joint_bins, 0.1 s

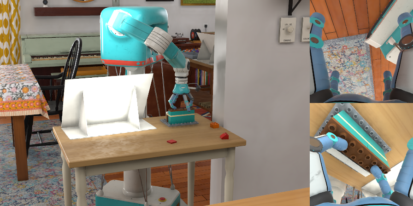R joints 68 49 -99 118 -118 64 50, 324 -191 823, 0 0 -100, -77 -64 0, 54, tips 0 -35 114, 96 0 108, 0 32 115, -96 0 109. L joints -38 7 1 46 65 -13 96, -131 349 475, 7 -3 -100, 97 -22 8, 126, tips 0 73 123, 73 0 123, 0 -73 123, -73 0 123. Torso joints 513. Base. Camera 941 -2166 1339, -35 91 -23, 93 36 0

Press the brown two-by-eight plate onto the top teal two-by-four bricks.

132 129 127 130 132 128 129 121 128 131 127 128 128 128 128 127 128 128 128 128 128 128 128 127 128 128 128 255 128 128 128 128 128 128 128 128 128 128 128 128 128 128 128 128
